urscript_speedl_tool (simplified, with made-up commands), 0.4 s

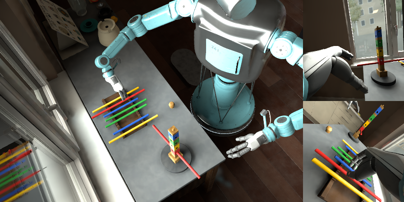R -305 1330 812, 10 98 -15, 48 -18 -86, 14, tips 15 32 125, 24 61 125, 6 61 126. L 233 1199 442, -76 65 6, 48 49 73, 96, tips 15 12 123, 21 -106 124, 4 -106 125. Base. Camera 2094, -9 86 50, 99 11 0

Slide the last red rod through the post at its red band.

right: speedl(in_tool([0.000, 0.000, 0.028, 0.00, 0.00, 0.00]), a=5)
right: rq_move(219)
right: set_thumb([0.000, 0.000, 0.000])
right: set_index([0.000, 0.000, 0.000])
right: set_middle([0.000, 0.000, 0.000])
left: speedl(in_tool([0.000, 0.000, 0.000, 0.00, 0.00, 0.00]), a=5)
left: rq_move(0)
left: set_thumb([0.000, 0.000, 0.000])
left: set_index([0.000, 0.000, 0.000])
left: set_middle([0.000, 0.000, 0.000])
set_base([0.000, 0.000, 0.000])
